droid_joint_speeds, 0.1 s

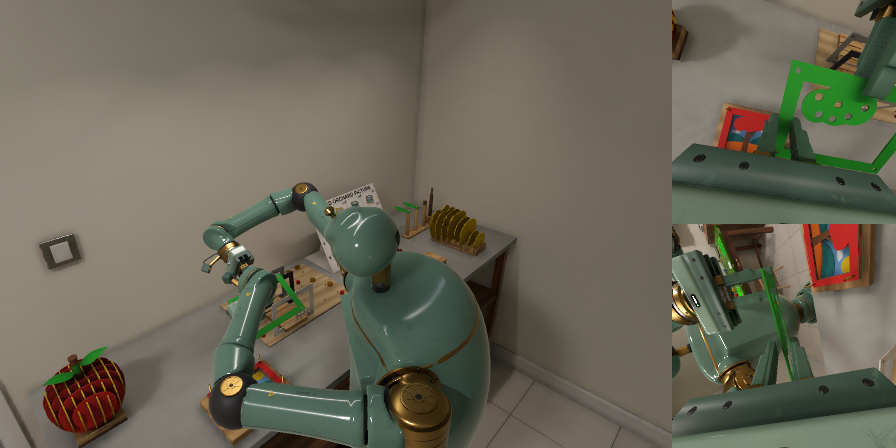R joints -32 122 24 90 -55 121 -68, 382 -320 276, -52 67 -53, 27 -46 -85, 18. L joints 99 -10 -80 92 94 -90 76, 409 -221 238, 27 -46 -84, -81 -58 6, 17. Torso joints 285. Base. Camera 258 685 952, -10 -89 -44, -99 13 -2

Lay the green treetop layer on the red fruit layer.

[0.02, 0.12, -0.05, -0.47, -0.33, 0.56, -0.49, 0.83, -0.04, 0.06, -0.01, 0.05, -0.03, 0.02, -0.02, 1.00, 0.000, 0.000, 0.000, 0.00]
